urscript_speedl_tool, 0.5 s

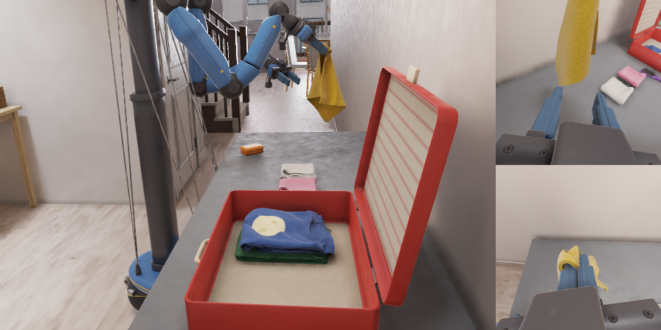R 281 148 1743, 75 65 12, 12 4 -99, 6. L 178 285 1906, 51 37 -77, -83 0 -55, 44. Base. Camera 574, -1 32 95, 100 4 0

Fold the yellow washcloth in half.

speedl(in_tool([0.000, -0.003, 0.003, 0.20, -0.06, 0.63]), a=5) # right
rq_move(254) # right
speedl(in_tool([0.000, 0.000, 0.000, 0.00, 0.00, 0.00]), a=5) # left
rq_move(136) # left
set_base([0.000, 0.000, 0.000])
